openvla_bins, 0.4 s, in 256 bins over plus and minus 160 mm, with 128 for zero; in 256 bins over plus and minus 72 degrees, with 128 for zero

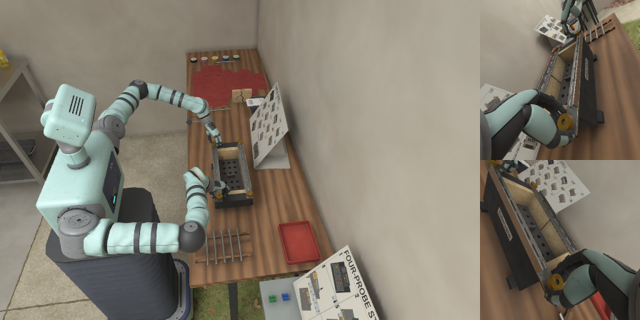R -89 155 1290, 0 71 71, 89 -33 33, 27, tips 14 20 104, 20 60 105, 5 59 105. L -131 -86 1524, -1 69 72, -77 -47 44, 29, tips 13 -19 104, 20 -60 105, 5 -60 105. Base. Camera 2026, 0 -70 -72

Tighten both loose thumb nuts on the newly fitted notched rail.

129 129 129 128 82 80 91 127 126 128 128 128 128 128 129 128 128 129 128 128 82 81 93 128 128 128 128 128 128 128 128 128 128 128 128
